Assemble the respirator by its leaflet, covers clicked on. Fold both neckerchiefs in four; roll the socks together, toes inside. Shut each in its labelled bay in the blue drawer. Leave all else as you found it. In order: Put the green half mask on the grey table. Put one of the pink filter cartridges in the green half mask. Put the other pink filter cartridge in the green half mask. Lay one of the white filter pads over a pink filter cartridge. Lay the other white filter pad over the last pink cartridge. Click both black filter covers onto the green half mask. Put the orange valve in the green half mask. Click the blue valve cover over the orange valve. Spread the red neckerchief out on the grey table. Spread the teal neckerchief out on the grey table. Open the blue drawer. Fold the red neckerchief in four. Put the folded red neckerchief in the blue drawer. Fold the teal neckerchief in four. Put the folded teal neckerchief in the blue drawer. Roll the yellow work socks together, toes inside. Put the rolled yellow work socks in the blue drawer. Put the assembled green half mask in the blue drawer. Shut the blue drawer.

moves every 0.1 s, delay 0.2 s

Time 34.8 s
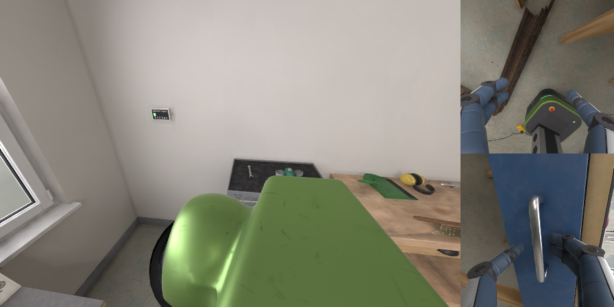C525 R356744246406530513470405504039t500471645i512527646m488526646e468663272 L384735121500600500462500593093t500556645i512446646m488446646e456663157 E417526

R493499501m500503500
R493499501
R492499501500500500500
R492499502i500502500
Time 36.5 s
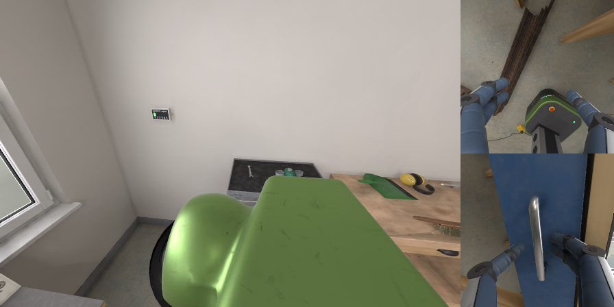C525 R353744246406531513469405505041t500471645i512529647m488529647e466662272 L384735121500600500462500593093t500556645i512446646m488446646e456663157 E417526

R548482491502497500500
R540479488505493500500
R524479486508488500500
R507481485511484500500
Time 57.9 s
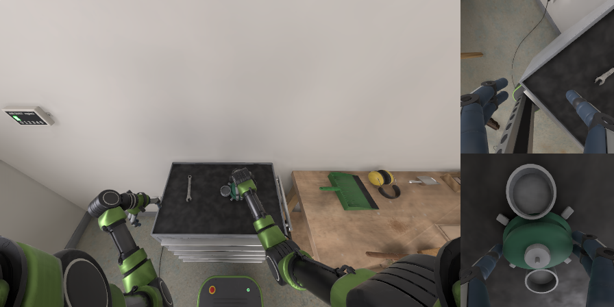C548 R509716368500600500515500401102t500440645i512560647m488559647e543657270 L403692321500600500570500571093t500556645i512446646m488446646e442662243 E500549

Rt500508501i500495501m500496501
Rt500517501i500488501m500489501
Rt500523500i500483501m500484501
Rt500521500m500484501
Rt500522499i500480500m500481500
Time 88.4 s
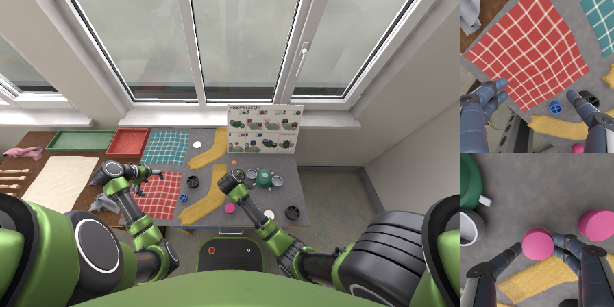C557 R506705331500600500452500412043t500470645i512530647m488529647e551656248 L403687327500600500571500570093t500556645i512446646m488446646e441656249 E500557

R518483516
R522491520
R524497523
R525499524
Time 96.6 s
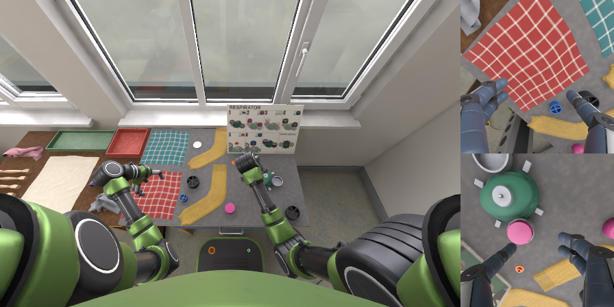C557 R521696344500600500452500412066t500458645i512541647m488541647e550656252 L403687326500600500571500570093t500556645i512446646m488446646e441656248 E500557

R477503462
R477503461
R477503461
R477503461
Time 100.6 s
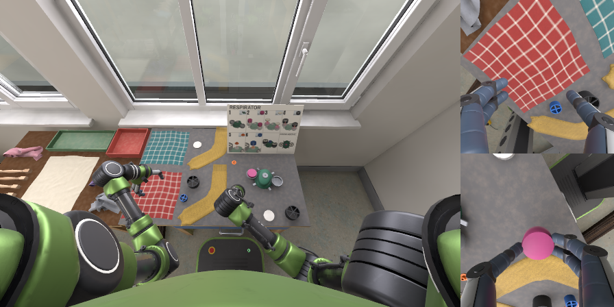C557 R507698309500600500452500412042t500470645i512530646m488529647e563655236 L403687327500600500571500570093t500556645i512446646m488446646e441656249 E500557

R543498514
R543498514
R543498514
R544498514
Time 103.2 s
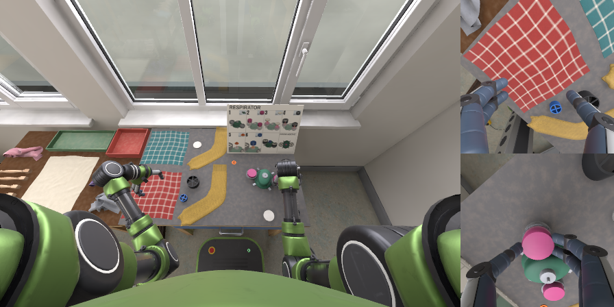C557 R563702342500600500452500412042t500470645i512530646m488529647e553656240 L403687327500600500571500570093t500556645i512446646m488446646e440656249 E500557

R501503500i500493499m500493498
R501503500
R500503499
R500503499
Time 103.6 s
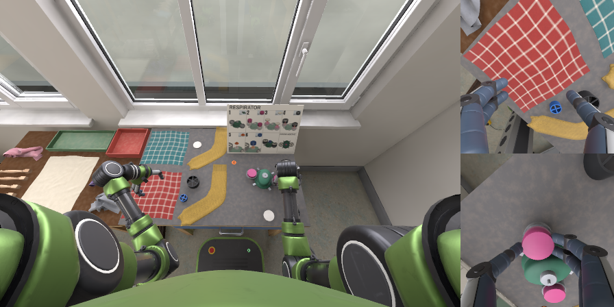C557 R563703342500600500452500412042t500470645i512530646m488529646e553656240 L403687327500600500571500570093t500556645i512446646m488446646e440656249 E500557

R500504499
R501504499
R501504499
R501505498
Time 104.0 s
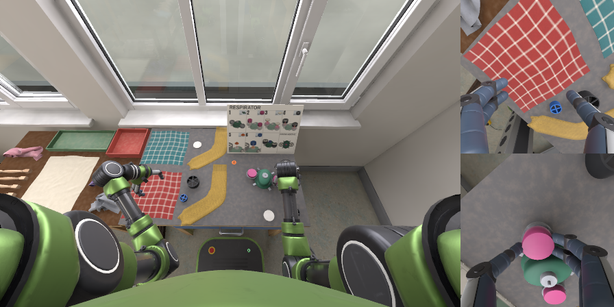C557 R563704342500600500452500412042t500471645i512530646m488529646e553656240 L403687327500600500571500570093t500556645i512446646m488446646e441656249 E500557

R501505498
R501505498
R501503499
R501503499
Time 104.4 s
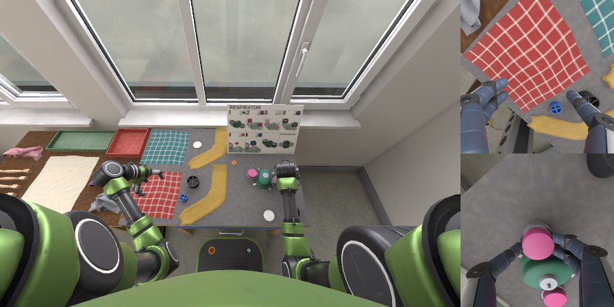C557 R563706342500600500452500412042t500470645i512530646m488529646e553656240 L403687327500600500571500570093t500556645i512446646m488446646e441656249 E500557

R501503499
hold
R500503499
hold
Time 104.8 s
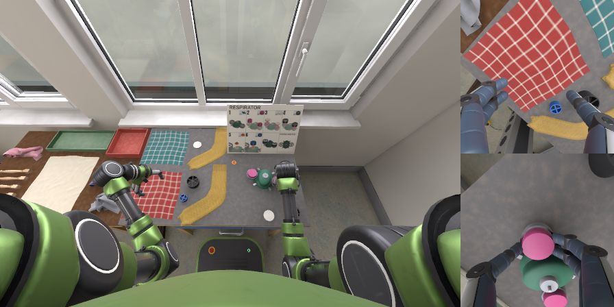C557 R563707342500600500452500412042t500470645i512530646m488529646e553656240 L403687327500600500571500570093t500556645i512446646m488446646e441656249 E500557

R500500499
hold
hold
hold
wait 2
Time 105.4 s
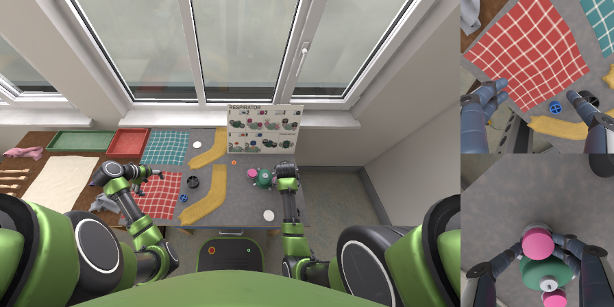C557 R563707342500600500452500412042t500470645i512530646m488529646e553656240 L403687327500600500571500570093t500556645i512446646m488446646e440656249 E500557

hold
R500499500t500504500i500497500m500497500
Rt500499500i500501500m500501500
Rt500498500i500502500m500502500
R500499499t500497500i500503500m500503500
Rt500497500i500504500m500504500
Rt500492500i500510500m500508500
Rt500490500i500510500m500510500
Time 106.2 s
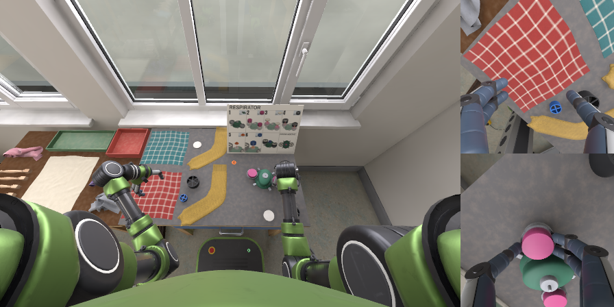C557 R563706342500600500452500412047t500467645i512532646m488532646e553656240 L403687327500600500571500570093t500556645i512446646m488446646e440656249 E500557

hold
hold
hold
hold
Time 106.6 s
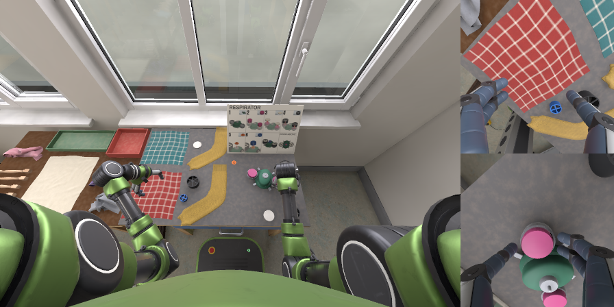C557 R563706342500600500452500412067t500458645i512542647m488541646e553656240 L403687327500600500571500570093t500556645i512446646m488446646e440656249 E500557

hold
R501493499
R500487499
R499478497500502500500
R496473494499504500500
R493473490499507500500
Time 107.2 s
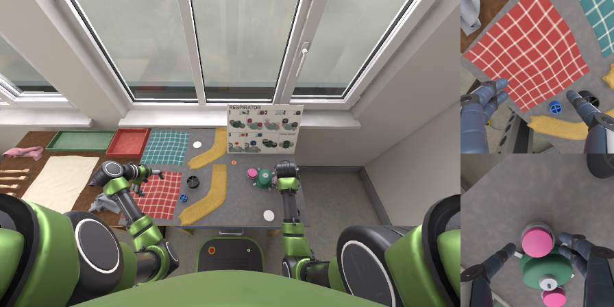C557 R563704342500600500452500412068t500457645i512542647m488542646e553656240 L403687327500600500571500570093t500556645i512446646m488446646e440656249 E500557

R489476486500508500500
R489482486500508500500
R491487489500506500500
R495492494500504500500
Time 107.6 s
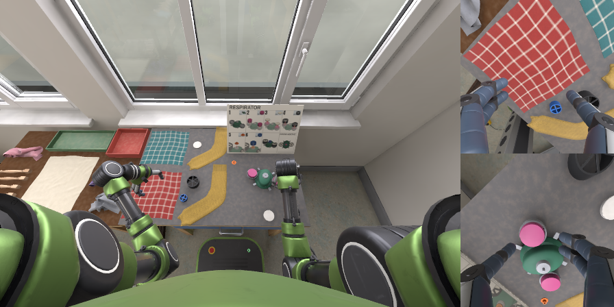C557 R560695338500600500445500416068t500457645i512542646m488542646e553656238 L403687327500600500571500570093t500556645i512446646m488446646e440656249 E500557

R498496497
hold
hold
R498500492t500497500i500503500m500503500
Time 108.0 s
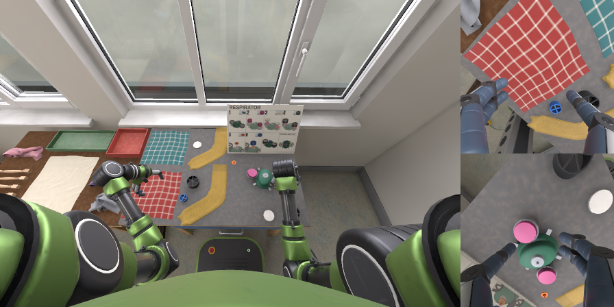C557 R559693337500600500441500419068t500457645i512542646m488542646e553656238 L403687327500600500571500570093t500556645i512446646m488446646e440656249 E500557

R496501484500499500500
R492502474500498500500
R490503468500497500500i500501500
R489503464500497500500
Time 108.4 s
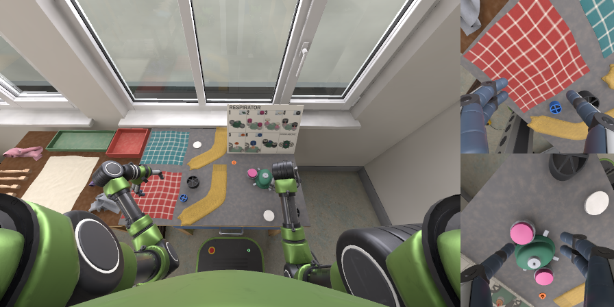C557 R557693332500600500442500418073t500455645i512545647m488544646e554656234 L403687327500600500571500570093t500556645i512446646m488446646e440656249 E500557

R488504462500497500500
R488504460499497500500
R487504460499497500500
R487504460500497501500
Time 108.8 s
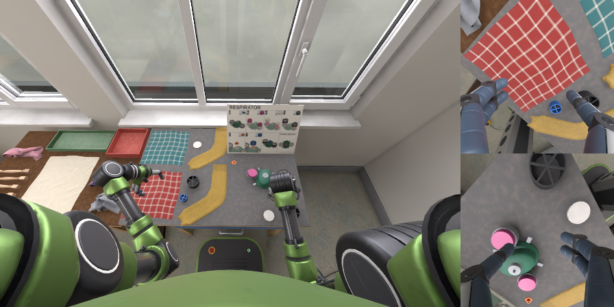C557 R553694320501600500445500416073t500454645i512545647m488545646e557653221 L403687327500600500571500570093t500556645i512446646m488446646e440656249 E500557

R487505460500497501500
R489511462
R490516465500498500500
R492522471
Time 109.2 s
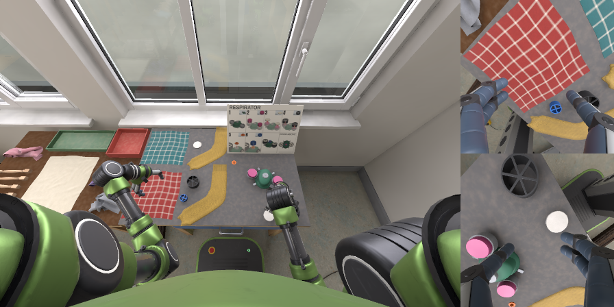C557 R548696307500600500448500415073t500454645i512545647m488545646e564648209 L403687327500600500571500570093t500556645i512446646m488446646e440656249 E500557

R494523476
R496521482
R497516487
R498510492
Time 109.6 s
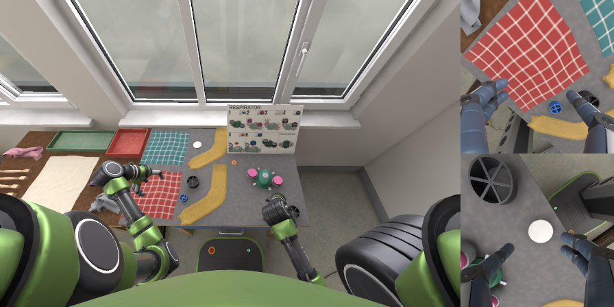C557 R546704299501600500449500414073t500454645i512545647m488545646e571645204 L403687327500600500571500570093t500556645i512446646m488446646e440656249 E500557

hold
hold
hold
hold
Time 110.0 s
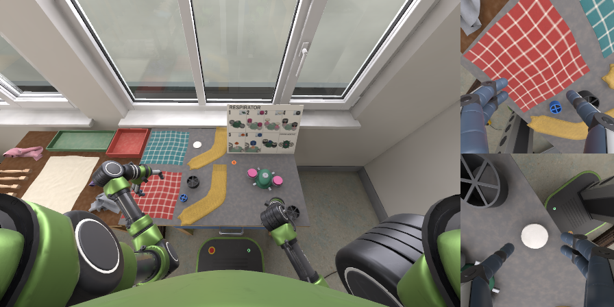C557 R545706297500600500449500414073t500454645i512545647m488545646e573644204 L403687327500600500571500570093t500556645i512446646m488446646e440656249 E500557

hold
R501502500t500502500i500499500m500499500
R501504500t500506500i500496500m500496500
R502507501t500501500i500499500m500499500
R502509501500500501500t500505500i500496500m500496500
R502510501t500500501i500498500m500498500
R502510501t500500501
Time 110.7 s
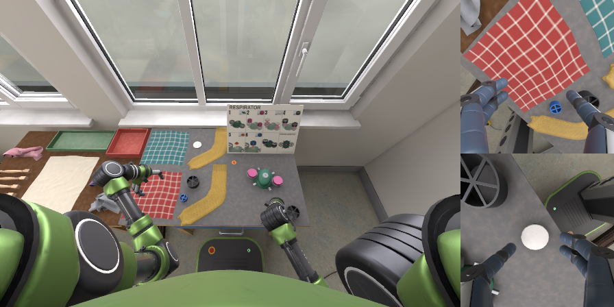C557 R546708297500600500449500414068t500458645i512543647m488543646e572644203 L403687327500600500571500570093t500556645i512446646m488446646e440656249 E500557

R502508501t500499500
R502506501
hold
hold
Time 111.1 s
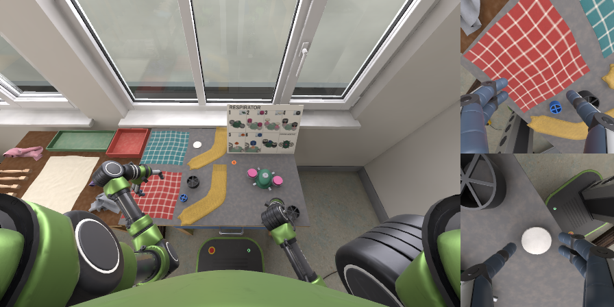C557 R546711297500600500449499414066t500458646i512541647m488541646e570644203 L403687327500600500571500570093t500556645i512446646m488446646e440656249 E500557

hold
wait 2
R500501499
R500502499
R500503499
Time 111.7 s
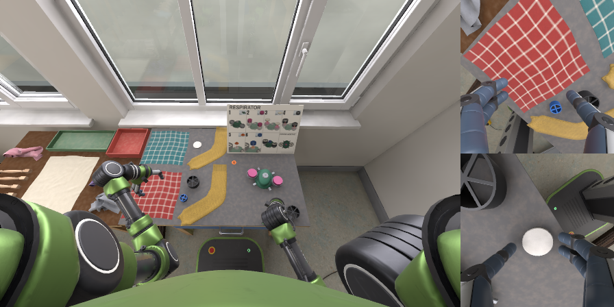C557 R547712298500600500449500414066t500458646i512541647m488541646e570644203 L403687327500600500571500570093t500556645i512446646m488446646e440656249 E500557

R500503500
R500503500
R500503500
R501503500
